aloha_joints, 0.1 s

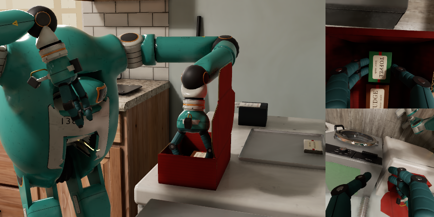R joints 93 71 -54 130 95 -82 -62, 399 -116 205, 24 26 -94, -80 59 -4, 37, tips 0 -28 145, 12 27 146, -12 27 146. L joints 85 69 -75 116 -97 70 -77, 451 178 41, 13 -14 -98, -81 -58 -2, 45, tips 0 31 145, 12 -31 146, -12 -30 146. Torso joints 462. Base. Camera 1234 -485 435, -79 57 -23, 59 81 -1
[1.481, 1.206, -1.313, 2.030, -1.688, 1.214, -1.347, 0.35, 0.000, 0.031, 0.145, 0.012, -0.031, 0.146, -0.012, -0.030, 0.146, 1.628, 1.235, -0.946, 2.262, 1.657, -1.423, -1.081, 0.29, 0.000, -0.028, 0.145, 0.012, 0.027, 0.146, -0.012, 0.027, 0.146, 0.462, 0.000, 0.000, 0.000]

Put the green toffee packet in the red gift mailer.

[1.476, 1.206, -1.314, 2.033, -1.696, 1.210, -1.342, 0.24, 0.000, 0.017, 0.141, 0.012, -0.018, 0.143, -0.012, -0.018, 0.143, 1.628, 1.235, -0.946, 2.262, 1.658, -1.423, -1.081, 0.30, 0.000, -0.028, 0.145, 0.012, 0.027, 0.146, -0.012, 0.027, 0.146, 0.462, 0.000, 0.000, 0.000]
